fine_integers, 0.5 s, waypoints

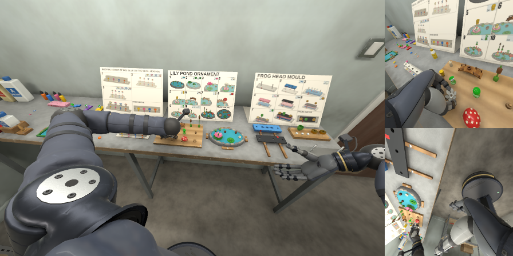R 557 -62 129, -21 98 -4, -9 -6 -99, 96, tips 15 -12 123, 21 106 124, 4 106 125, -13 107 122, -28 104 102. L 478 429 28, 33 -4 -94, -12 -99 0, 13, tips 15 -27 124, 15 -67 125, 6 -43 74, -10 -40 66, -21 -39 59. Base. Head 35 42. Camera 119 48 548, 61 43 -67, 57 -82 0
55661,-6162,12919,-16134,-892,2412,9600,1494,-1206,12305,2111,10567,12423,395,10634,12532,-1254,10670,12162,-2815,10436,10222,47834,42939,2792,30689,-1790,5320,1255,1527,-2747,12431,1544,-6685,12520,602,-4318,7361,-1009,-4014,6553,-2128,-3918,5907,0,0,0,6112,7337

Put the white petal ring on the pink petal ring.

55660,-6160,12920,-16135,-892,2412,9600,1492,-1201,12307,2112,10562,12425,393,10631,12533,-1256,10666,12164,-2816,10434,10224,50732,38697,6395,30688,-1790,5323,0,1528,-3331,12351,1612,-6094,12431,608,-4330,6848,-1000,-4051,6027,-2118,-4027,5457,-1,0,-2,6045,7339
